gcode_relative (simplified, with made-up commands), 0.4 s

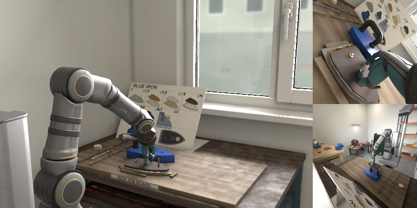R 485 -45 39, 1 -1 -100, 99 16 0, 17, tips 16 22 93, 13 66 94, 5 36 62. Base. Camera -579 -574 498, 89 42 -19, 42 -91 -1

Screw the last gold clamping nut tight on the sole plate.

G91 G1 X-0.3 Y0.2 Z0.2 A0.0 B0.0 C0.0 S8.3
M100 (thumb) -0.6 1.1 -0.5
M100 (index) 1.9 -7.9 -1.9
